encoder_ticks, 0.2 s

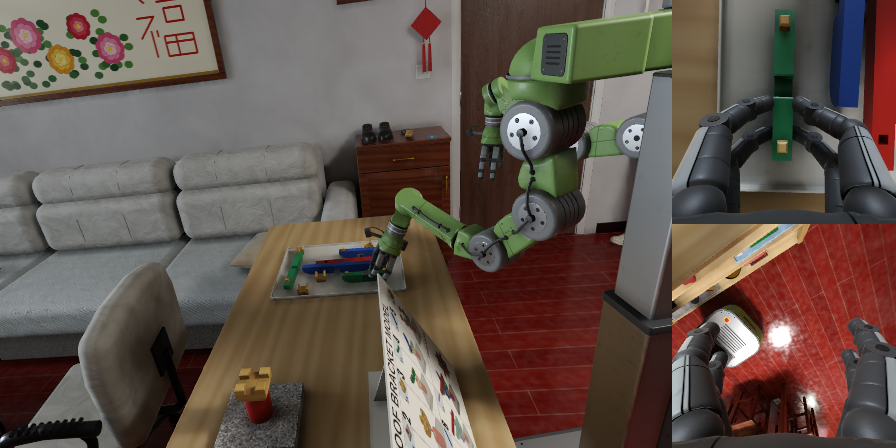R joints -22 59 4 56 110 162 167, 635 41 249, 1 4 -100, 82 -58 -2, 126, tips 18 -74 147, 18 74 147, -18 74 147, -18 -74 147. L joints 27 -9 40 72 126 105 -70, 451 486 27, 6 43 -90, 99 -14 0, 16, tips 18 15 146, 18 -17 146, -18 -18 146, -18 15 146. Torso joints 709. Base. Camera -669 643 705, 91 -4 -40, -9 -99 -12
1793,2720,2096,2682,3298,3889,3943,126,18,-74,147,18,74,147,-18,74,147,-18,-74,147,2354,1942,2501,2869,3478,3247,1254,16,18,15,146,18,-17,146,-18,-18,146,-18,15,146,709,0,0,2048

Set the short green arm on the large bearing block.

1793,2720,2096,2682,3298,3889,3943,126,18,-74,147,18,74,147,-18,74,147,-18,-74,147,2354,1942,2501,2870,3478,3246,1254,0,18,1,141,18,1,139,-18,0,140,-18,0,140,709,0,0,2048
